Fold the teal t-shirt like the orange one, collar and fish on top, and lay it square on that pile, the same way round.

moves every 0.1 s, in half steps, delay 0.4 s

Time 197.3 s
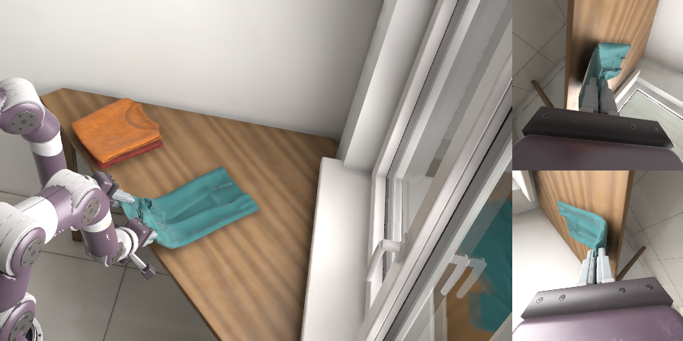C550 R479867504535571561448569450007e447761446 L463869529562571534553431549008e413761501

R484460503485504514500 L486462504491498520500
R487460502485504514500 L487462500492500518500
R489462501485506514500 L490462499491500516500
R491464501486506512500 L492466498491498516500
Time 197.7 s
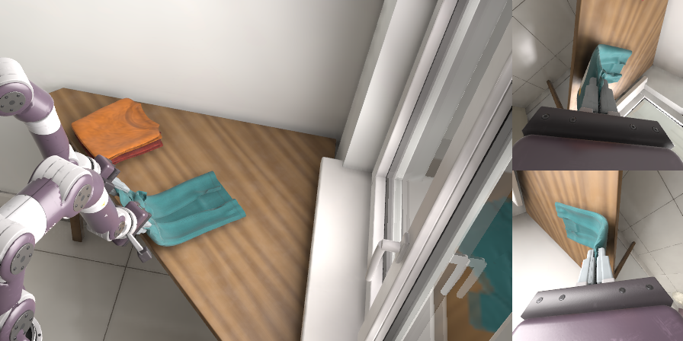C550 R475859504527581552438556445007e445751445 L459861530550582529561444555008e409749501

R492466499486504510500 L494468498491498514500
R494468498487504508500 L494468498492500512500e486482491
R494470498489504507500 L494470498492500510500e483488493
R494472498490502505500 L495474496495500509500
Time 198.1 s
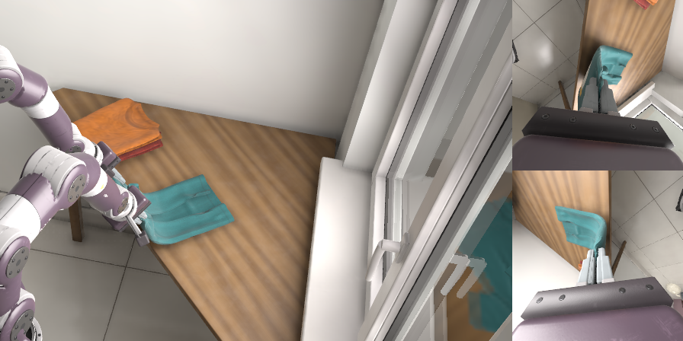C550 R473851505521588543431544442007e443744443 L457854530539589523567455559008e406741499

R496476499492502506500 L495478496495500509500
R497482497494502504500 L497482497496498507500
R499488497
R499496497497500501500 L499496497499500502500
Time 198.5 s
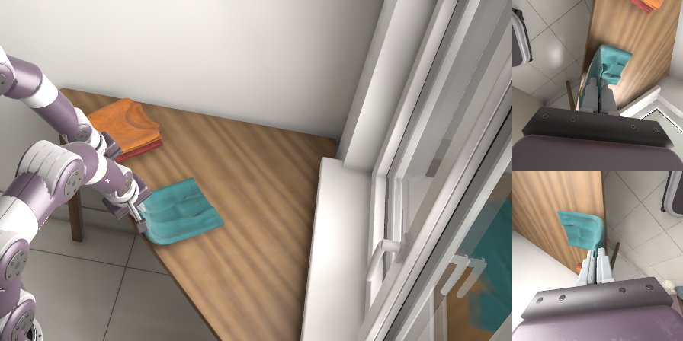C550 R472845504517592535428536441007e442740442 L456848530532593519570464561008e403737498

L499498497
R498498499
hold
hold
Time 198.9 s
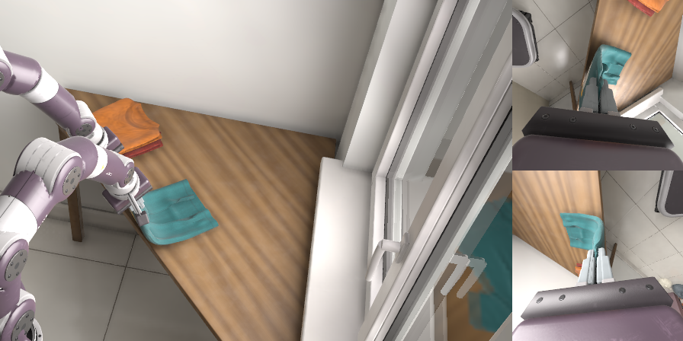C550 R472843504515594532427532440007e442739442 L455846530529594517571467562008e403736498

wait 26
R499492497 L498492499
R499486497 L498486499
R499484497497500501500 L499482497497500501500
R498484499496502501500 L497484497
R498486499 L498486499497502501500
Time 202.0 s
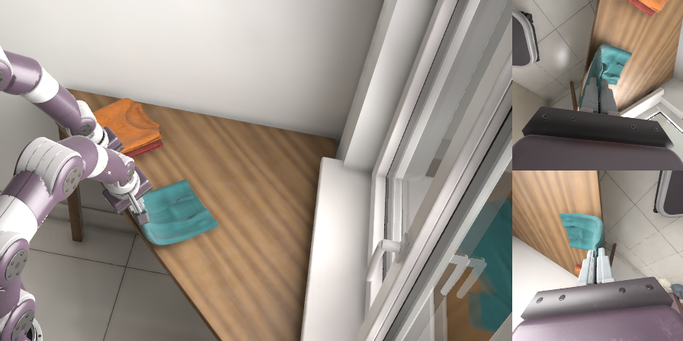C550 R472842504515594531427532440007e442738442 L456846530528594517571467562008e403736498

R498488499497502501500 L498486499497502501500
R498490499497502501500 L498490499497502503500
R498494499496500501500
R497504501496500501500 L497504501496502501500
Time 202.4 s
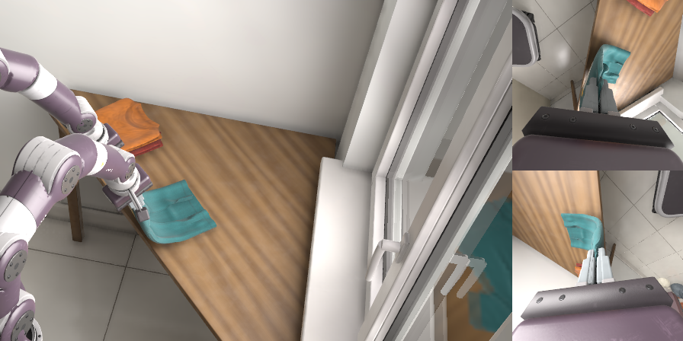C550 R472839504515594530426530440007e441737441 L455843530528595516571469563008e401734497

R499514504497502501500 L499514504
R498524506497504501500 L500524506496502499500
R500530506 L501530509498504499500
R502532507498504499500 L503534509498506499500
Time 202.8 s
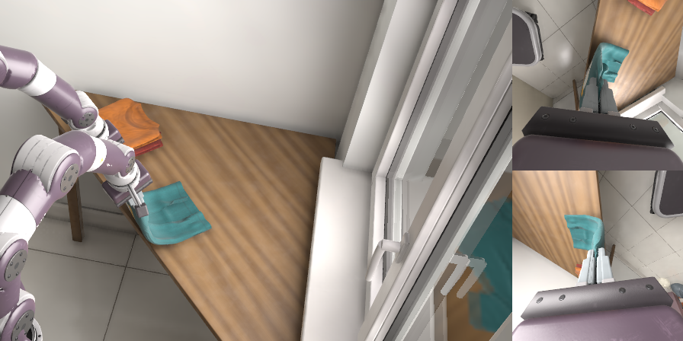C550 R472838505514595527425529440007e442737442 L455841530527595514573471562008e401734498

R503534509e512514533 L507534511496506499500e505518510
R508534513499504497500 L510534514496504499500e513536523
R512534514 L515534518497504497500
R516532516498504499500 L519530519497504497500
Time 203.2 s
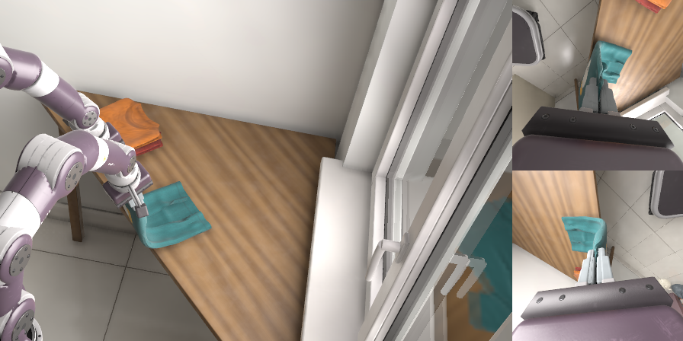C550 R472844506514596525424527441007e443741446 L456847532527596510574472561008e404739501

R520524517 L522522518499504497500
R524522518501502498500 L524520518499504497500
R525518519501502498500 L525518521499502497500
R525516519499502497500 L527518521497502497500
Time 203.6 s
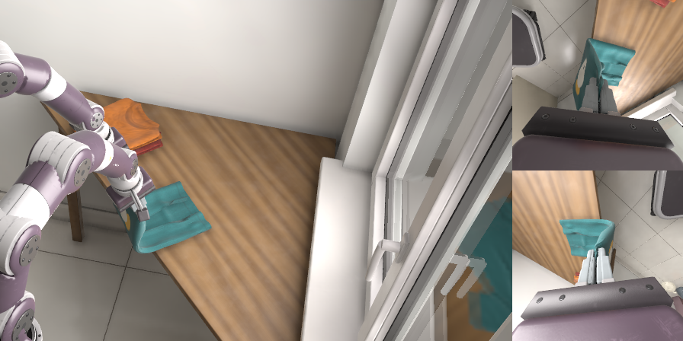C550 R474852509516596523423526443007e446747453 L459855535529595506576473559008e407747506

R525516519 L525516519497502497500
R524516518501502498500 L524514516499502497500
R522516516501502498500 L522514516499502496500
R521514513501500496500 L521514513
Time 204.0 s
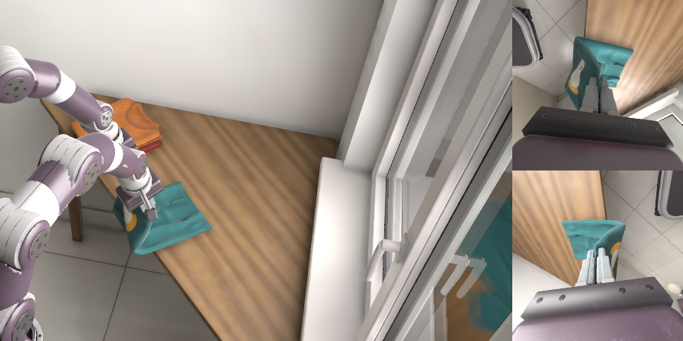C550 R479857514517596522422526444007e449753457 L464860540530595504577473558008e410754510

R520512511501500496500 L519512513499502496500
R518510510501500496500 L518510510501502496500
R516510509 L516510509501500496500
R515508507503502497500 L515508507501500496500
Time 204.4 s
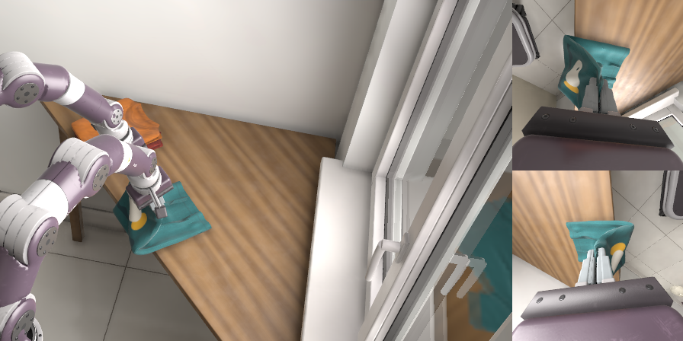C550 R485861518518596521421527444007e451759460 L469864544532595502577473557008e413760513

R511506506 L511504506
R505502504501500498500 L506500502501500498500
hold
hold
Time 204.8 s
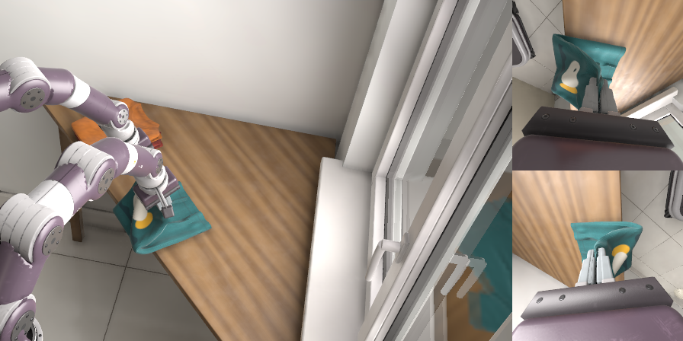C550 R488863520520596521422529444007e453762461 L473867546534594501577471557008e414763514

hold
hold
hold
R499498497
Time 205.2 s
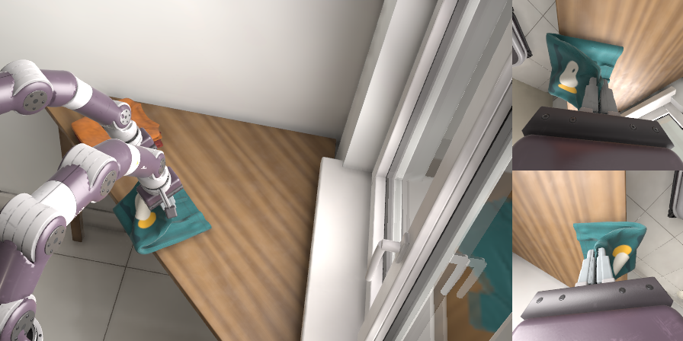C550 R490864521521595522422530445007e453764462 L474867547536593502577470557008e415765515

L497498497
R497498495 B501501500
R494498492 L496498494 B503501500
R494498492 L494498492 B504501499
R494498492 L492498491 B505501499
R491498489 L491498489 B506502499
R488498486 L490498486 B507503499
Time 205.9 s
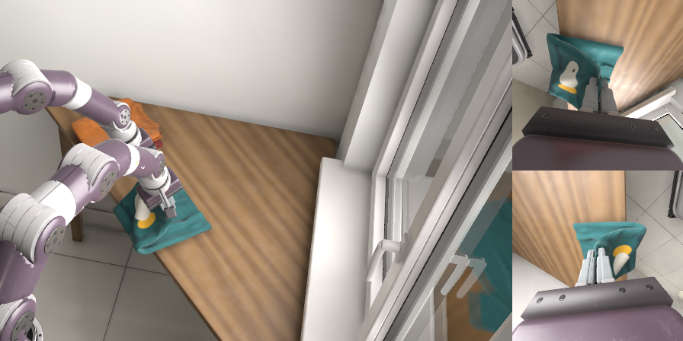C550 R490864521521595522422530445007e453763462 L474867547536593502577470557008e414765515

R488498486 L488498486 B508503499
R488498486 L484500484 B509503499
R487500481500498500500 L487498483 B510503498
R485498481 L485498481 B511503498
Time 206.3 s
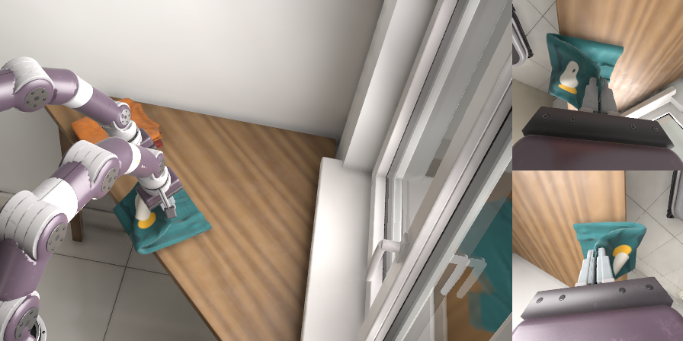C550 R490864521521595522422530445007e454762463 L474867547536593502577470556008e415764516

R484498478 L484498478 B511504498
R483496480 L482498477500498500500 B512504498
R480498477 L480498477 B513504498
R482498477 L480498477 B514505498
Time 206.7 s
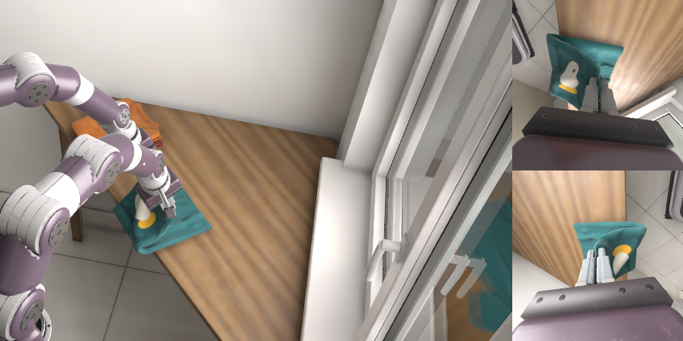C550 R490864521521595522422530445007e455760464 L474867547536593502577470556008e416762517

R483500475 L481498475 B514505498
R479500474500498500500 L479498474 B515505498
R477498474 L477500474 B515505498
R478498472 L477498474 B516505498
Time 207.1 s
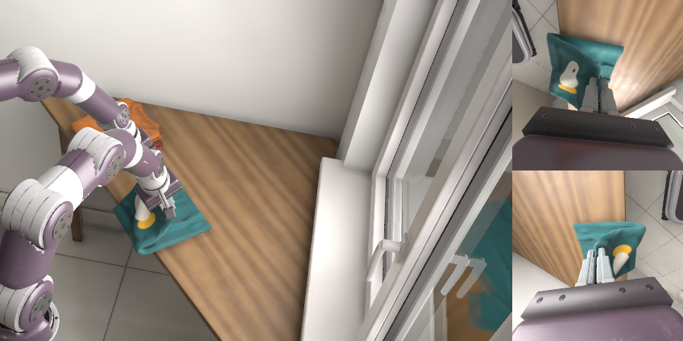C550 R490864521522595522422530445007e457757467 L474867547536593502577469556008e418759520

R479498474 L478498472498498499500 B516505498
R480500472 L478498472 B516505497
R478500472499498502500 L476500471 B516506497
R478498472 L476500471 B517506498
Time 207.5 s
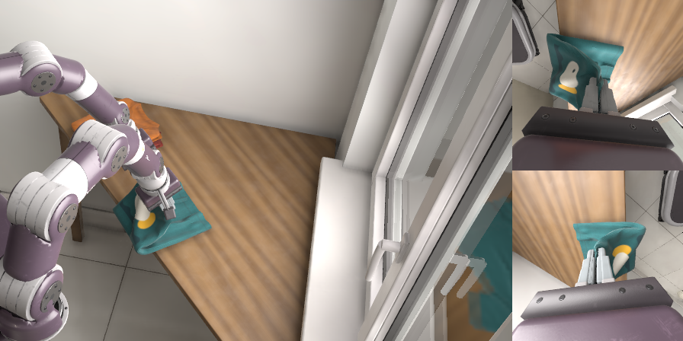C550 R489864521522595523422531445007e458754470 L474867547536593502577469556008e419758522

R477498474 L477498474 B517505498
R478500472 L477498474 B516505497
R478498472 L478498472500498500500 B516505497
R478498472498498499500 L476498471 B516506498
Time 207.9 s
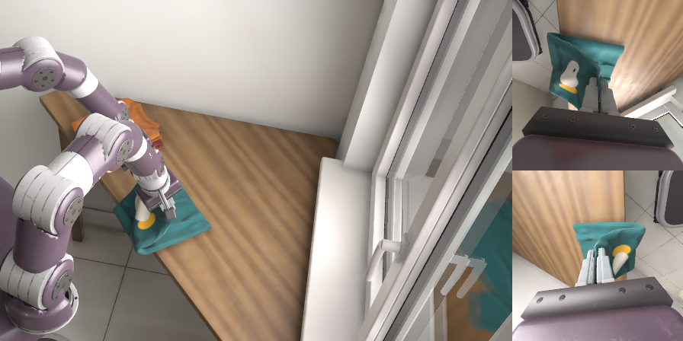C550 R490864521521595522422530445007e460752472 L474868547536593501577469556008e420756524

R477500474 L476500471 B516506498
R479500474 L477500474499500502500 B515505498
R481498475500500500500 L478498476 B515504498
R481498475 L481498475 B514505498
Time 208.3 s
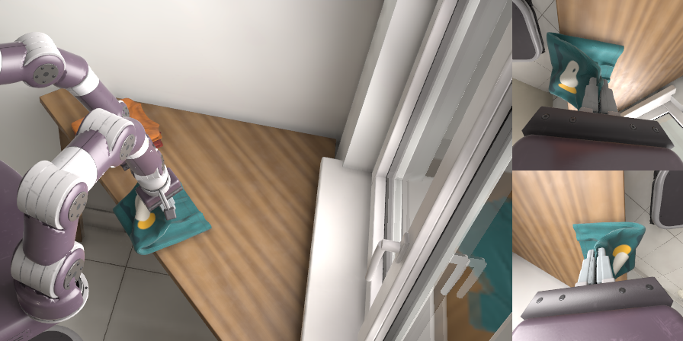C550 R489864521521595522422530445007e461751474 L474867547536593502577469556008e420755526

R481500475 L481500475500498500500 B514505497
R480500477500498500500 L480498477 B513504498
R482498479 L482498479 B513504498
R483498480 L483500480 B512504498
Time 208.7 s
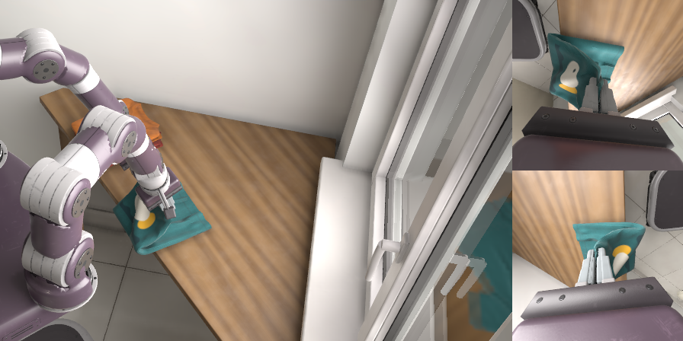C550 R489864521521595522422530445007e462750474 L474867547536593501577470556008e421755528

R485500481 L485500481 B511504498
R487500483 L485498482 B510503499
R487498483 L487498483 B509503499
R488498486 L488498486 B508503499
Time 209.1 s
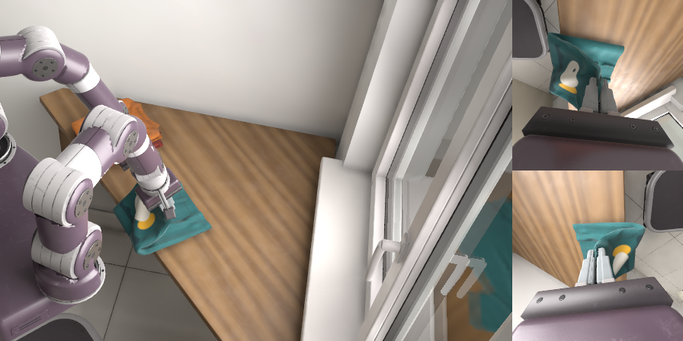C550 R489864521521595522422530445007e462750475 L474868547536593501577469556008e421754529

R489498488 L489498488 B507502499
R491498489500498500500 L489498488 B506502499
R493500489 L491500489 B505502499
R494500492 L494500492 B504501499
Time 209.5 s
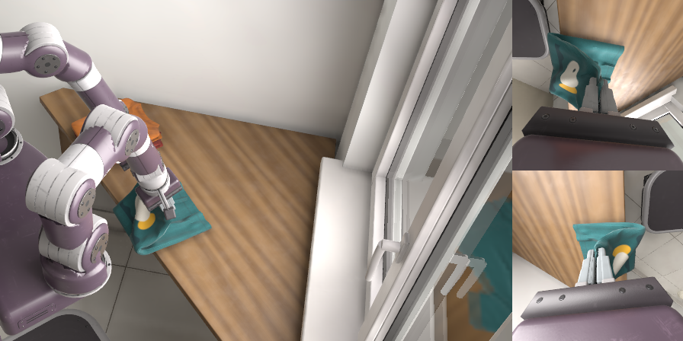C550 R489864520521595522422530445007e463750475 L474867547536593501577470556008e422753531

R495498496 L495498496 B503501499
L497498497
R497498497 L497498497500498500500
hold
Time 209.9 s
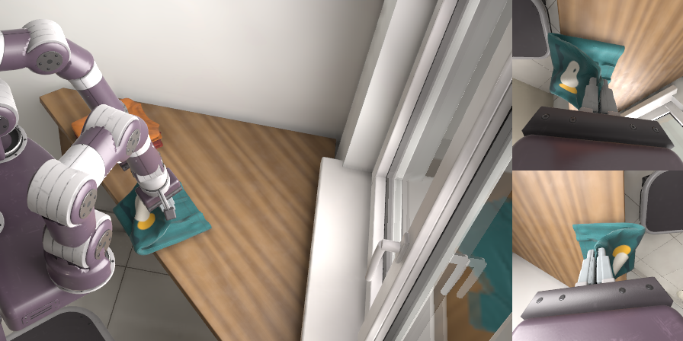C550 R489864520521595522422530445007e463750475 L474868546536593501577470556008e423752532

hold
hold
hold
hold
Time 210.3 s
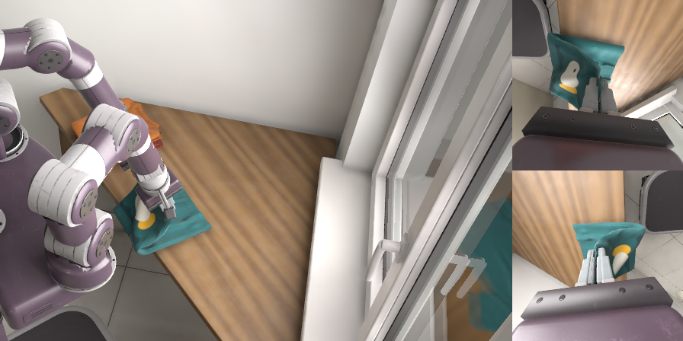C550 R489864521521595522422530445007e463750475 L474867547536593501577470556008e423752533

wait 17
R503500503497500503500 L504502501496502501500
R507504504494502504500 L507506504491504503500
R514508509493502508500 L510510508489504507500
R515510511491502510500 L511512510491502510500
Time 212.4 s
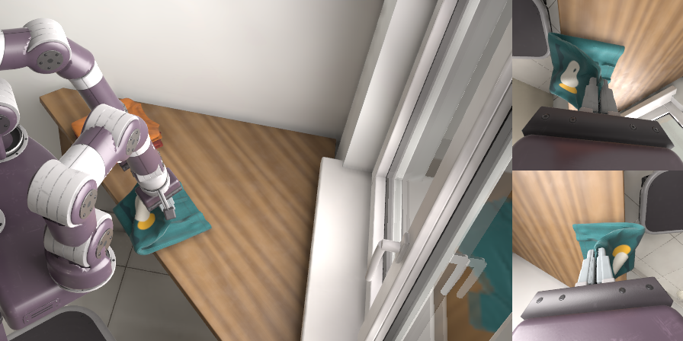C550 R489864520521595522422530445007e463750475 L474867546536593501577470556008e423752533

R517512512488502511500 L516512509490502511500
R519514513487502513500 L514516509489502513500
R521518513489502513500 L514518509487502515500
R522520516489502513500 L513520511487502515500
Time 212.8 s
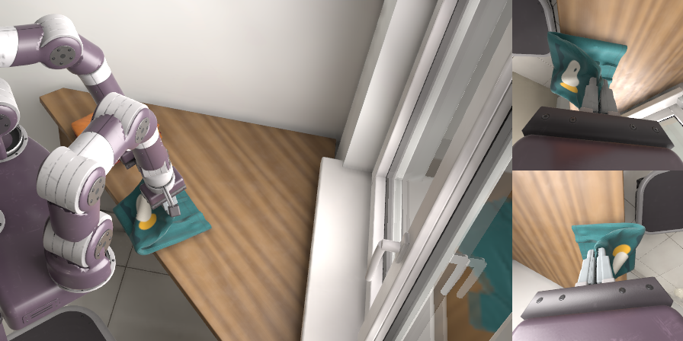C550 R492866522516597516420522445007e469747485 L476869548532595494579477557008e431752538

R522522516489502515500 L513522511487502515500
R520524515488500517500 L514524509487502515500
R520526515488500517500 L516524509487500515500
R520526515489500520500 L516524509486500517500
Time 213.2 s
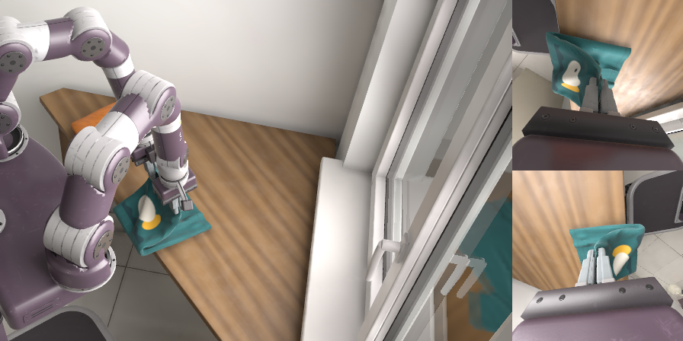C550 R496870525506600507417509444007e480748499 L479874550521597484582491557008e444753547

R519528513489500520500 L513526511486500517500
R517530512490500518500 L511526510488500517500
R517532512489500515500 L512524508489500515500
R515530511489500513500 L512524508491500514500
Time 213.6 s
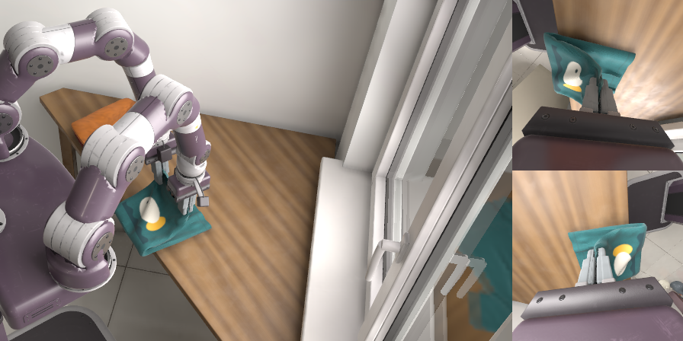C550 R501876529493600498417492444007e487757503 L483879552509596474582507556008e453760554

R514530509492500512500 L510524508492500512500
R514530509494500511500 L509524505492500512500
R512528508495500509500 L511522506493500508500
R511526506496500507500 L509520505496500507500
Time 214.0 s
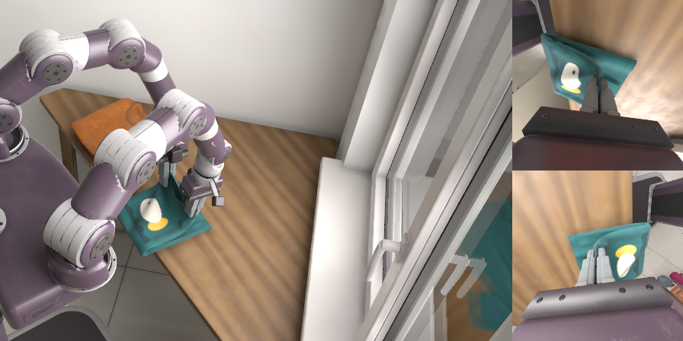C550 R505883531480597489419477446007e493769506 L486885555498594466581522555008e458770557

R507522504496502505500 L507518504496500505500
R505518504499502504500 L506514502497500503500
R502510501499500502500 L502508501499500502500
L498502499
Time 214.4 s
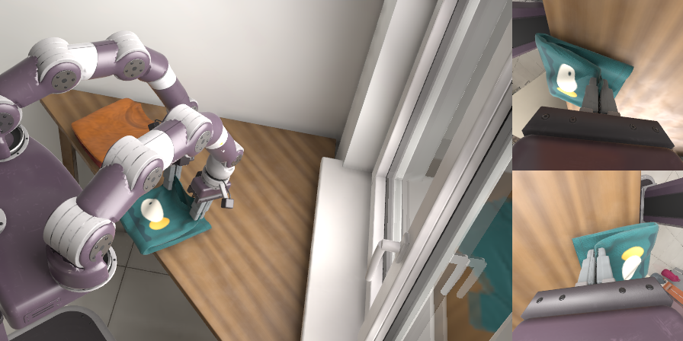C550 R508889533473595484421469447007e497781507 L488890556490592461579531553008e460780559

hold
hold
hold
hold
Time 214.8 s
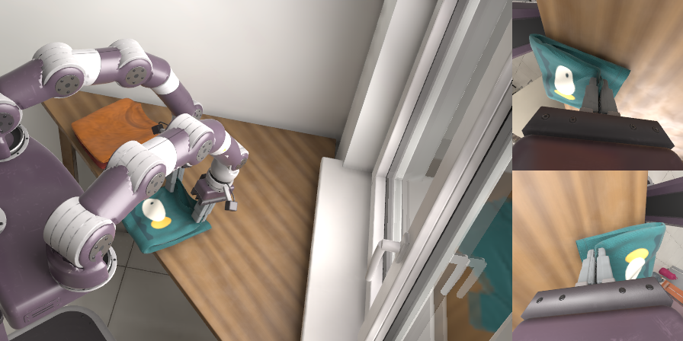C550 R509892534471594483422466448007e497786507 L489893557488591460578533553008e461784559

hold
hold
hold
R498498499500500500511 L498498499500500500511
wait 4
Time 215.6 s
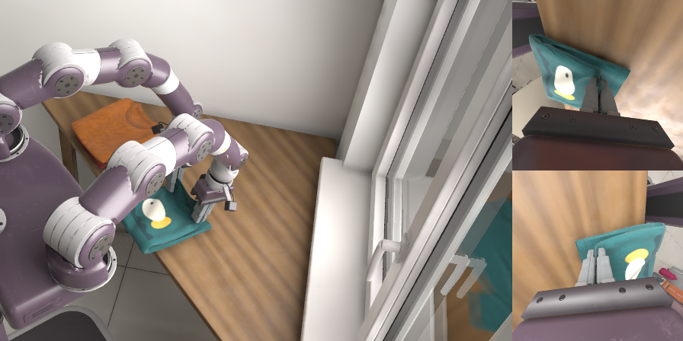C550 R509892534471594484422467448012e497786507 L489893557489591460578533553019e460783559

hold
hold
hold
hold
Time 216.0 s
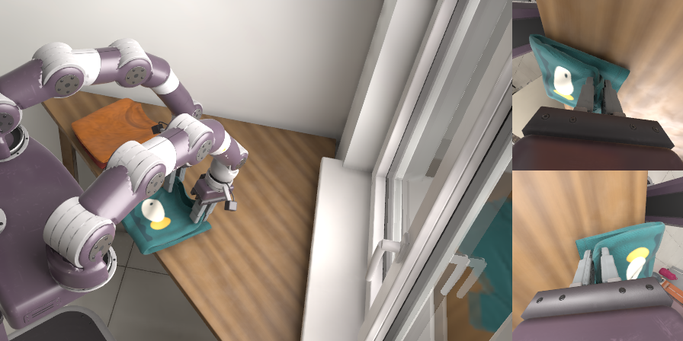C550 R508892534471594483422467448018e497786507 L489893557489591460578533553019e460783559

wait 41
R502498501 L502498501
R507498504501500498500 L508498502501500498500
R514496509504500495512 L515496507504500495512
R517494512504500493500 L518496510504500493500
R519494513505500491506 L519494513504500493503
R521496513507500492500 L518494514504500493500
R523496514507500492500 L522496516507500492500
R525498514504500493500 L525498514507500492500
